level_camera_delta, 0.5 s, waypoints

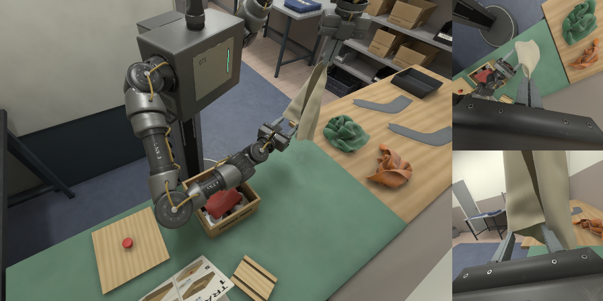R 257 570 613, 68 0 73, 73 -1 -68, 54. L 306 311 606, 0 100 1, 98 0 -18, 2. Base. Camera 1639, 3 77 64, 100 -4 0

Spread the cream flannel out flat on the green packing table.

L500500500500501500498 B500500501
